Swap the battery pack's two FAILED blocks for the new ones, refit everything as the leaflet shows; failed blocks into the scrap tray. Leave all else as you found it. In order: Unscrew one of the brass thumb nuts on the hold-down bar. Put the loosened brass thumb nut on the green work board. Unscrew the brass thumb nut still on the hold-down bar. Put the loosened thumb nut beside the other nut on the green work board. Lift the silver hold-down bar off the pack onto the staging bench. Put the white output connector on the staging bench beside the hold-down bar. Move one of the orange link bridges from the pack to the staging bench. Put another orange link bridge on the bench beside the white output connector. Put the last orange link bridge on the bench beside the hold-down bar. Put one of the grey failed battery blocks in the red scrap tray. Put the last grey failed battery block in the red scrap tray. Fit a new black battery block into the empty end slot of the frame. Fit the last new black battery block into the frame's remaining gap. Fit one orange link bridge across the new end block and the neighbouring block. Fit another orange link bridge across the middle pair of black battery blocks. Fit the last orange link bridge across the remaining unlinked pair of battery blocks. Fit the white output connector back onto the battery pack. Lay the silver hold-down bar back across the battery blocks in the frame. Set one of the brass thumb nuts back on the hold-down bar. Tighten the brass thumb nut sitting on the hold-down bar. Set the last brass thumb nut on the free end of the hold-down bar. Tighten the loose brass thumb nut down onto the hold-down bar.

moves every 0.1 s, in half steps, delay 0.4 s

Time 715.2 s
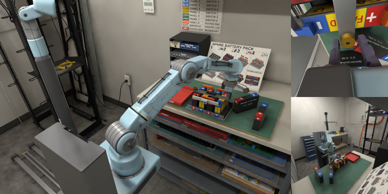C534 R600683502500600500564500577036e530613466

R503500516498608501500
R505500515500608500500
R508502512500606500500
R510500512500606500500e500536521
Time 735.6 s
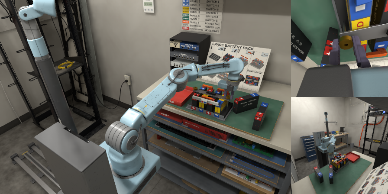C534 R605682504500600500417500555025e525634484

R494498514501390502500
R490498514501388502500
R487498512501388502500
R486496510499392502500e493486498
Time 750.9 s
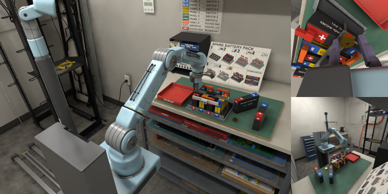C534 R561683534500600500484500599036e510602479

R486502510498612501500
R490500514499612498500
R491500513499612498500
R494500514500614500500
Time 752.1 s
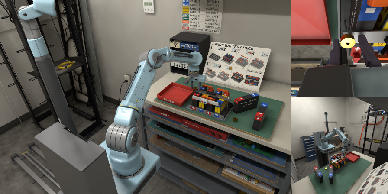C534 R557683540500600500585500447036e493610494

R516500497500618500500
R515502493500618500500e497536518
R514502490500616500500e497538518
R511502488500618500500
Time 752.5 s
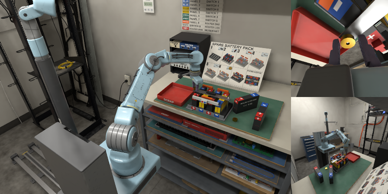C534 R560683542500600500512500401036e491617500

R510500484500618500500
R505500484500618500500
R501500483500618500500e488532516
R497500484499618498500e483536518
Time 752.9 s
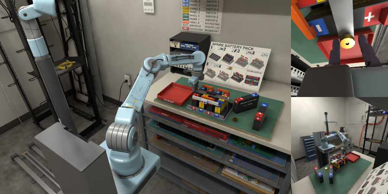C534 R563683541500600500431500428036e491625503

R495502485499616498500e482534516
R490502486500618500500e484536515
R488500487500618500500e481536514
R487500491499604498500e483536514
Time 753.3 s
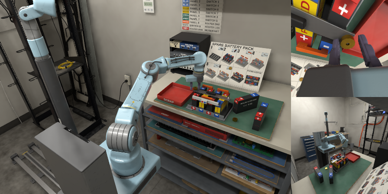C534 R564683537500600500400500509036e489631506

R488500495499580498500
R494502500500552500500
R497500505500522500464
R499500504
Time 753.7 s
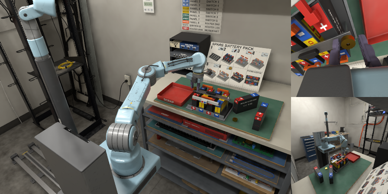C534 R563683534499600500445500583036e485639509

hold
hold
hold
hold
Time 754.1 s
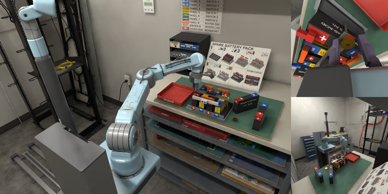C534 R561683534500600500483500599036e484644511

hold
R502500499500482500500
R504500501500456500500
R507500504500426500500
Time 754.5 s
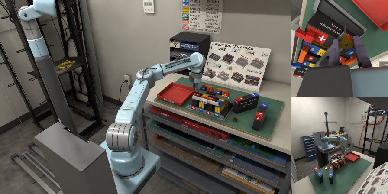C534 R561683534500600500483500599026e484644511

R510500505501400502500
R509500508501386502500e515464487
R507500510501384502500e515468487
R504500513501382502500e514466485
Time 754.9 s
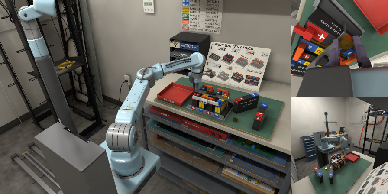C534 R561683535500600500468500595026e484642510

R502500514501382502500e516466485
R498500513501382502500e512466484
R496500514498380501500e510466484
R491498511498380501500e508466485
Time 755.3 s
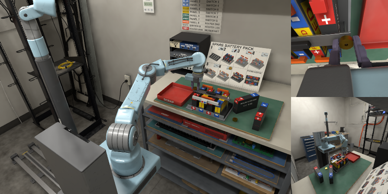C534 R563683536500600500409500542026e487634508

R488498510501382502500e506468486
R487498506501384502500
R487498504499384502500
R486498502499382502500
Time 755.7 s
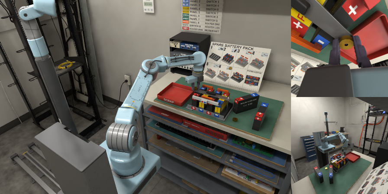C534 R564683539501600500410500456025e490627504

R487498498499382502500
R486498496498382501500e505468482
R488498493498382501500e507470481
R491498490498382501500e511468476
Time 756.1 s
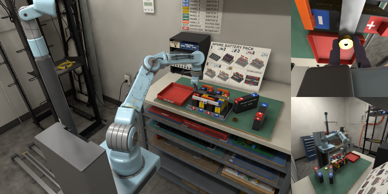C534 R561683541501600500478500402025e491620501

R492498488498384501500e513468473
R495498485498382501500e516470472
R497498484498384501500e520472471
R500498485498384501500e524476470
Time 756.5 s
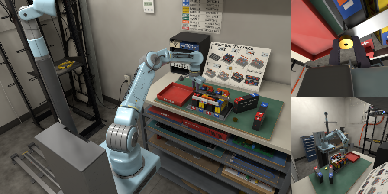C534 R559683540500600500563500422025e493612496

R504498484498386501500e527480471
R506498486499390502500e527486473
R509498487499388502500
R511498488501388502500
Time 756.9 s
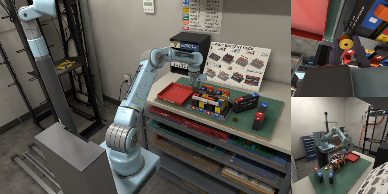C534 R557683538500600500600500499025e496606490

R512498492501390502500
R513498494498398501500
R511498496500414500500
R510498497500440500500
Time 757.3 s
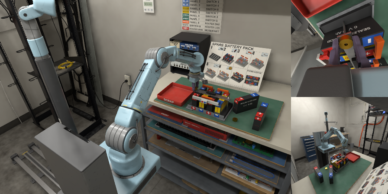C534 R558683536500600500566500575025e502602484

R506498498500470500500
hold
hold
R501498498500502500511
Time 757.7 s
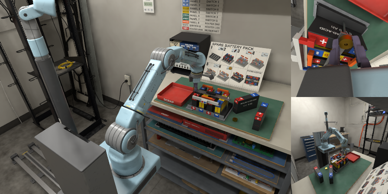C534 R560683535500600500496500600025e509602479

hold
R501500498
hold
hold
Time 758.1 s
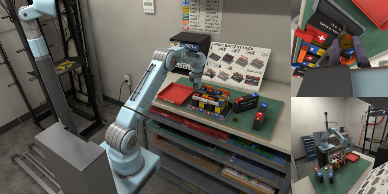C534 R561683535500600500482500598025e510602478

R497500497500522500500e490498507
R492500494500550500500
R487500498500578500500
R486500502500600500500
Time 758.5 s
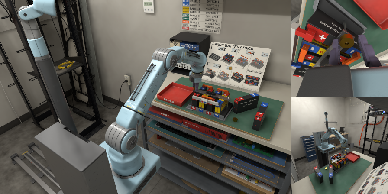C534 R561682534500600500483500599036e510602478

R485500507500610500500
R486500510500612500500e464508532
R489500512500612500500
R490500516500610500500
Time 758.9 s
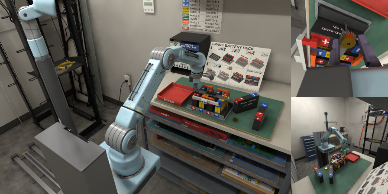C534 R560682534500600500517500598036e507601480

R494500514500612500500
R499500517500616500500
R503502518500618500500e476532537
R507500517500616500500
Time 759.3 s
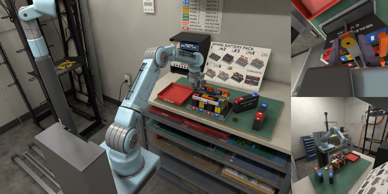C534 R557683536500600500585500553036e499602486

R507500515500616500500
R512500511500618500500
R515502508500618500500
R516502505500618500500e495542525
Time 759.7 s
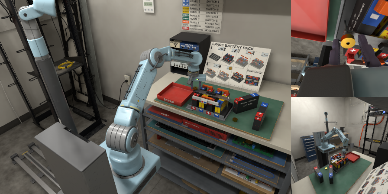C534 R557682539500600501595500469036e494607492

R515500502500618500500e495544525
R515500500500616500500
R515500493500618500500
R515502489500618500500
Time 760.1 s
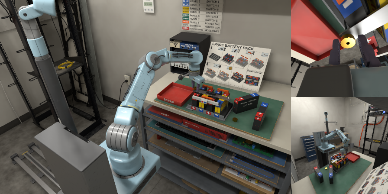C534 R559682542500600501536500407036e492614498

R513502488500616500500
R509500487500618500500e494532514
R504500484500618500500e488534516
R501502483500618500500e486532515
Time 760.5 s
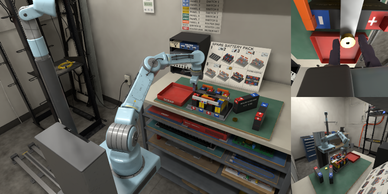C534 R562682541500600500450500414036e491623502

R499502482499618498500e484530515
R495500483499618498500e482532516
R490500486500618500500e484536515
R490500488500620500500
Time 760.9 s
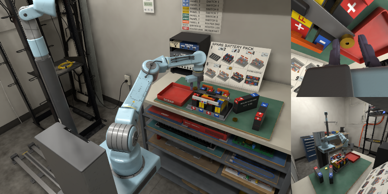C534 R564682539500600500401500484036e490630505

R489500491499604498500
R488500495499584498500
R491502499500556500500
R497502503500526500500
